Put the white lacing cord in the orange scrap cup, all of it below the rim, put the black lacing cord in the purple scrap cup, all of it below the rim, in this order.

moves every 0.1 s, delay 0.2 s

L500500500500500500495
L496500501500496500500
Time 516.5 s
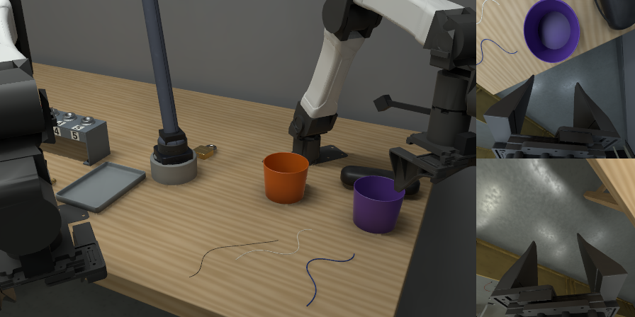C527 R444607364499600504590499543075 L577607427499600501590501544075

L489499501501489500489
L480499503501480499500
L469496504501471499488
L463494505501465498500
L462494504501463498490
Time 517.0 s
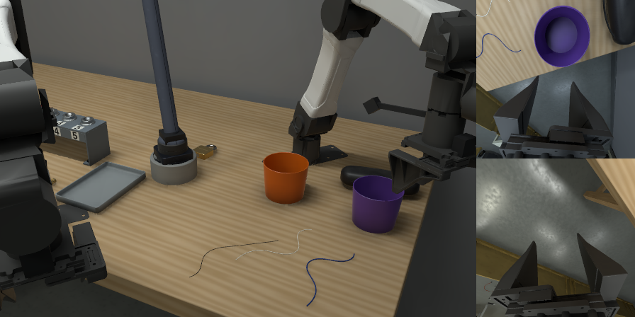C527 R444607364499600504590499543075 L571608428498600503578500563047

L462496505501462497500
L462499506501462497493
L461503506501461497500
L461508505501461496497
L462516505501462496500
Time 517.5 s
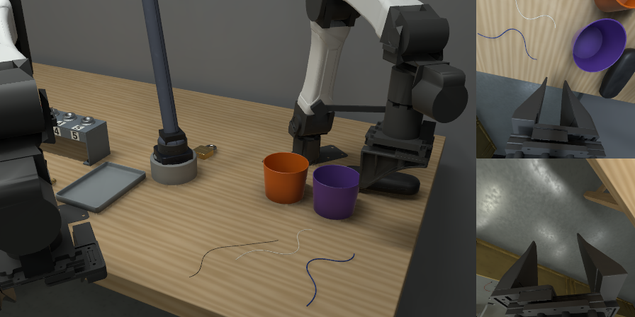C527 R444607364499600504590499543075 L555607430499600505534496594030

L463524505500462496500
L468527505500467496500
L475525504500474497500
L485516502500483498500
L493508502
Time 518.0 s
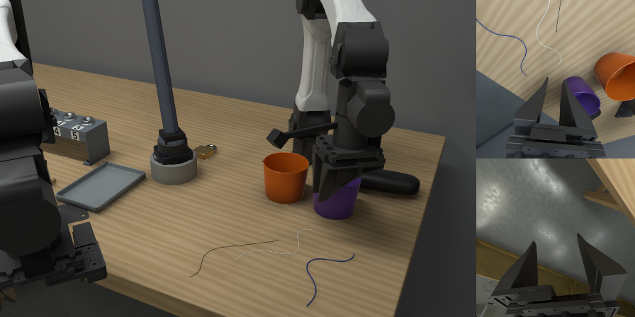C527 R444607364499600504590499543075 L537618431501600507473494596027

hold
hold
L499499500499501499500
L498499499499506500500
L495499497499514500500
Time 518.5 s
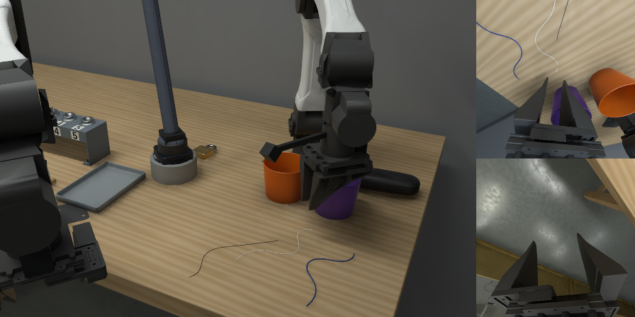C527 R444607364499600504590499543075 L536620432501600508466493594027

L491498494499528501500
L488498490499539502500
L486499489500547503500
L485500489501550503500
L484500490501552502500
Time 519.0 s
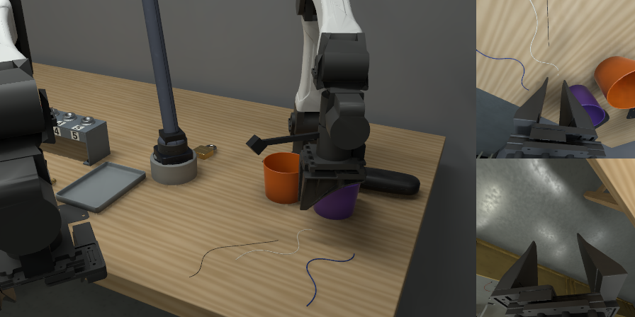C527 R444607364499600504590499543075 L531619430501600506512494599027

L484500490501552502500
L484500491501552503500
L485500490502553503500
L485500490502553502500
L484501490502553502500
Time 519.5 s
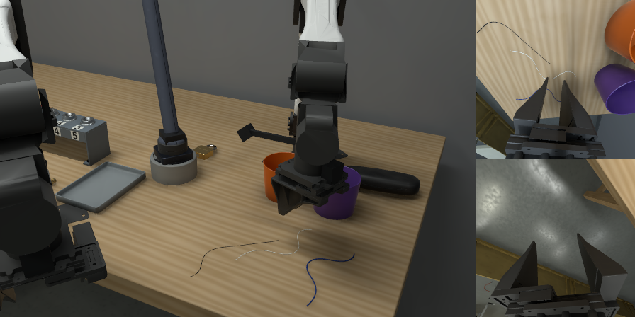C527 R444607364499600504590499543075 L525619426502600506577495564027

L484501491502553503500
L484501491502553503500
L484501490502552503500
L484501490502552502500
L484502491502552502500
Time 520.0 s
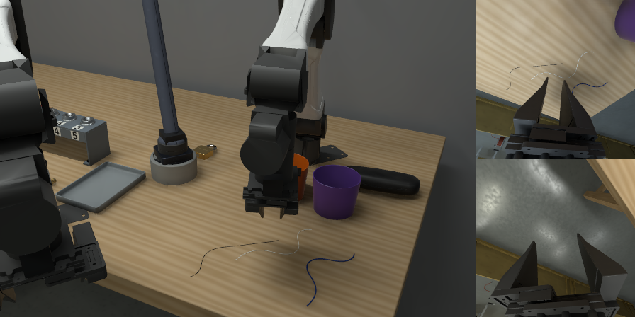C527 R444607364499600504590499543075 L519618422503600506599498485027

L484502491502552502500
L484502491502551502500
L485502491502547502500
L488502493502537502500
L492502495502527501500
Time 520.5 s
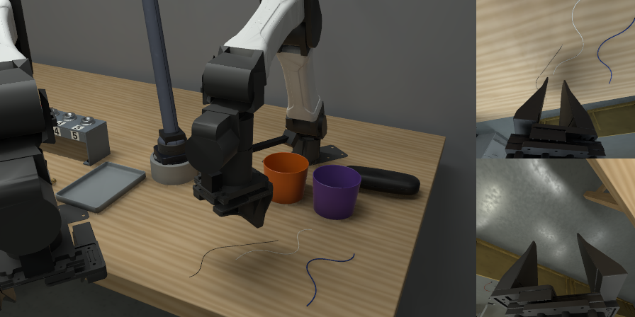C527 R444607364499600504590499543075 L512618417504600505556502417027

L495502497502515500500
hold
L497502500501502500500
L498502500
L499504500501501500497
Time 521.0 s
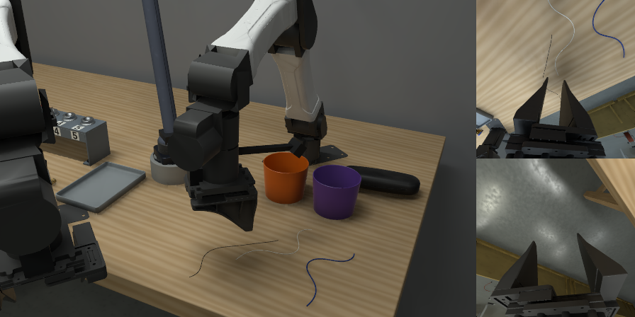C527 R444607364499600504590499543075 L509618416504600505528504404027

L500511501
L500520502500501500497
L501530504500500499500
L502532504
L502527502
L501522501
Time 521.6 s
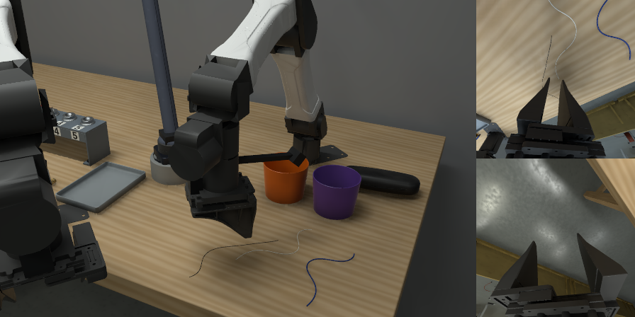C527 R444607364499600504590499543075 L509624416504600504528503404021

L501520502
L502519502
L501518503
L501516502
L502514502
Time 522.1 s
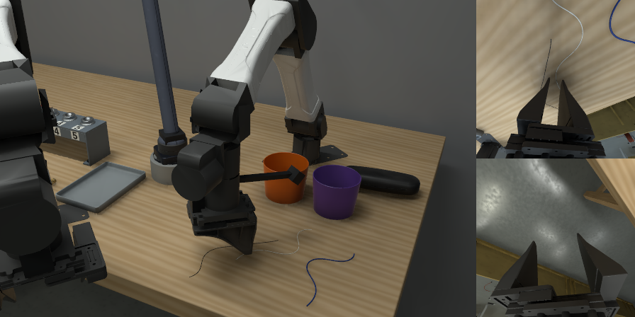C527 R444607364499600504590499543075 L510633416503600504528502404021

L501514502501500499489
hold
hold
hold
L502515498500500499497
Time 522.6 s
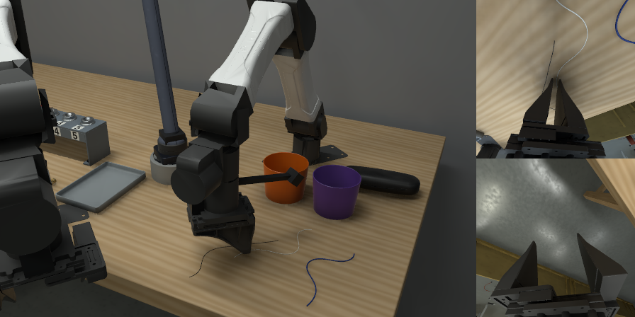C527 R444607364499600504590499543075 L510633417504600505529503404010

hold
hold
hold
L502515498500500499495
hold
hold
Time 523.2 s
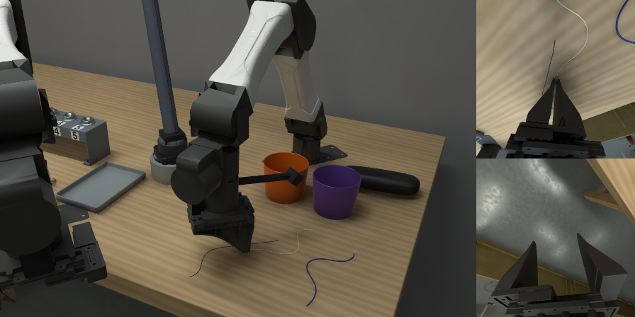C527 R444607364499600504590499543075 L510633417503600505529504404005

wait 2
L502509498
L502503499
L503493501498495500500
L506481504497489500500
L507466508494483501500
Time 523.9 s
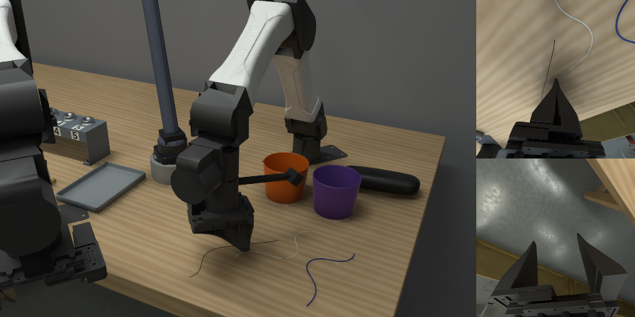C527 R444607364499600504590499543075 L510633417503600505530503405000

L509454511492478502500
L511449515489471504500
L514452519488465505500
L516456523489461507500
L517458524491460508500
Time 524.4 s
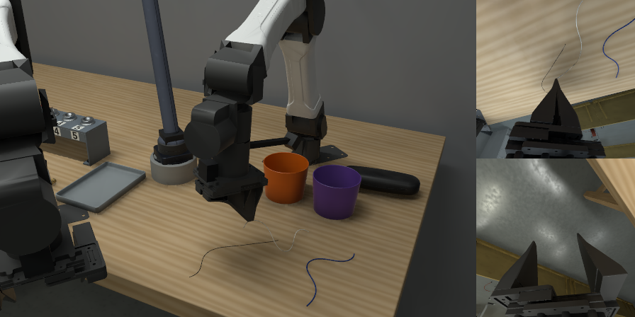C527 R444607364499600504590499543075 L513615422499600492563495423000

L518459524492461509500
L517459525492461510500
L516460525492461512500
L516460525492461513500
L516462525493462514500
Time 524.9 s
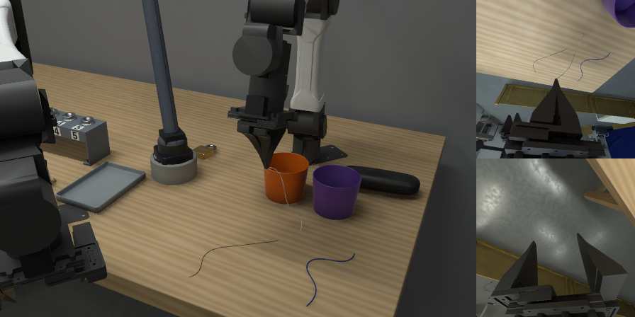C527 R444607364499600504590499543075 L519597431493596474597501476000

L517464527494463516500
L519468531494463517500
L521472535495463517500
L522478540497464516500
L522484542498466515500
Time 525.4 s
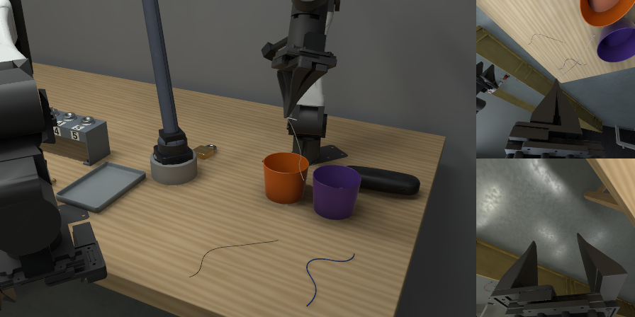C527 R444607364499600504590499543075 L526582440490590458593523528000

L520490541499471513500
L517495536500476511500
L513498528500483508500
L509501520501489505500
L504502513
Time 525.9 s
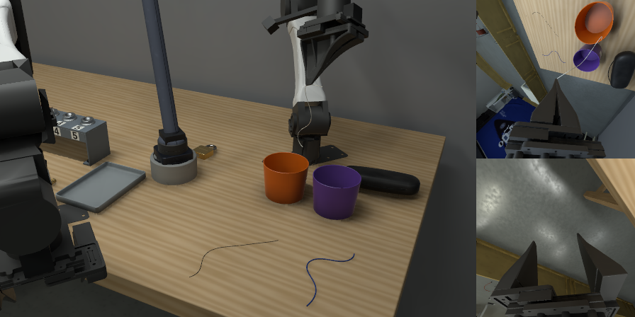C527 R444607364499600504590499543075 L536575457495586449564542564000

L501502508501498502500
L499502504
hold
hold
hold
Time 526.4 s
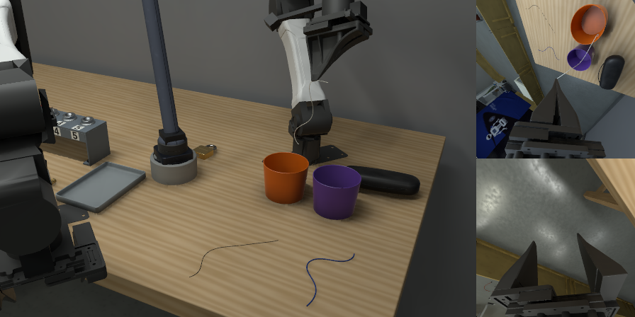C527 R444607364499600504590499543075 L538575460496586449558544569000

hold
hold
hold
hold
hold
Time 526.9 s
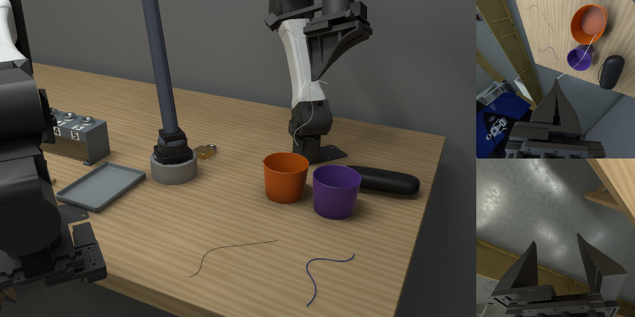C527 R444607364499600504590499543075 L538575460496586449558544569000

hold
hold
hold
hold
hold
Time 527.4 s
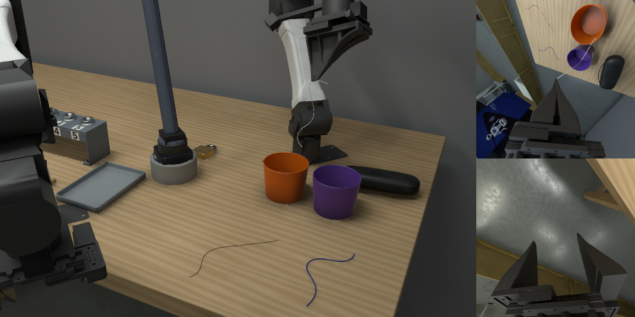C527 R444607364499600504590499543075 L538575460496586449558544569000

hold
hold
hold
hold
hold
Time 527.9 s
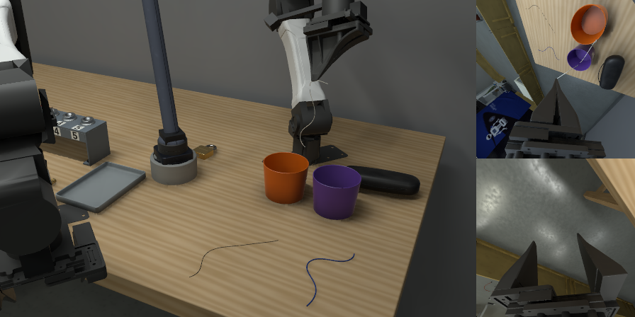C527 R444607364499600504590499543075 L538575460496586449558544569000

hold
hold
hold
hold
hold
